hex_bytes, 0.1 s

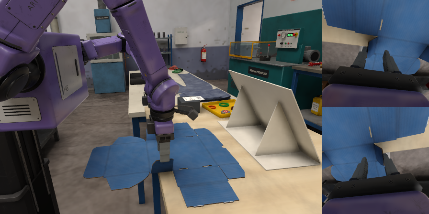R -5 332 562, -1 99 11, 13 11 -98, 46. L -39 334 811, 2 99 -11, 13 -11 -99, 47. Base. Camera 413, -1 31 95, 100 4 0

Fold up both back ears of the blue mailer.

8047778188A17FD80084080188782176180980082B800800800
